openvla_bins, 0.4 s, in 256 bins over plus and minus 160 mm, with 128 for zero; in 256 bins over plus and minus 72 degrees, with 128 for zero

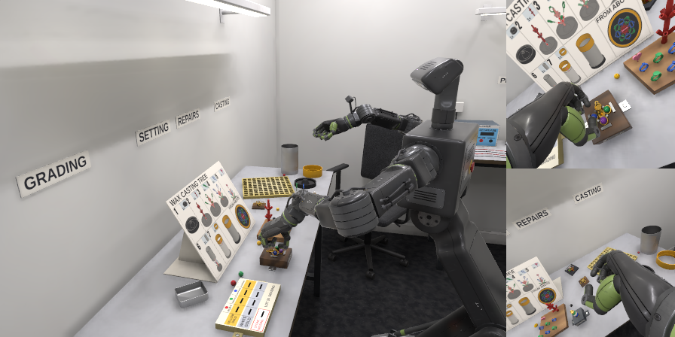R 275 -127 1527, -67 70 -22, -53 -25 81, 8, tips 18 30 106, 18 64 107, 6 43 74, -10 40 66, -21 39 59. L 73 271 1205, 6 92 38, 96 6 -29, 11, tips 18 -29 107, 18 -66 108, 6 -43 74, -10 -40 66, -21 -39 59. Base. Camera 697, -3 -95 -32

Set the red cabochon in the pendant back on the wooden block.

128 128 128 128 128 128 22 128 128 128 128 128 128 128 128 128 128 128 128 128 128 128 127 56 138 130 132 128 33 128 128 128 127 129 128 128 128 128 128 128 128 128 128 128 128 128 128
